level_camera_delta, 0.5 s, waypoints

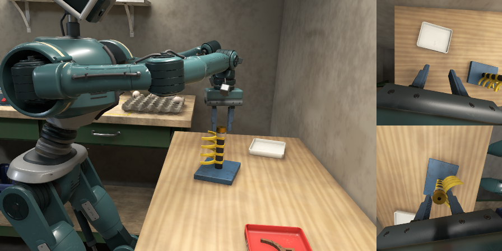R 117 282 1021, 1 100 0, -99 1 -15, 38. L 174 246 1277, 41 90 -13, -29 0 -96, 48. Base. Camera 441, 1 27 96, 100 -4 0

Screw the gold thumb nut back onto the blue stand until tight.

R500500501499374500500 L500500500 B500500500
